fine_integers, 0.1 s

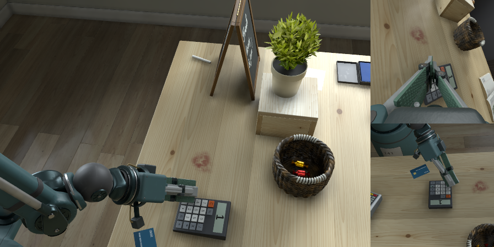R 459 349 47, 57 44 -69, 82 -26 51, 0. Camera 613 -169 952, -18 63 -76, 98 21 -6
45872,34916,4714,21307,18766,12166,0

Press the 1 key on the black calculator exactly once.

45848,34905,4561,21367,18808,12046,0
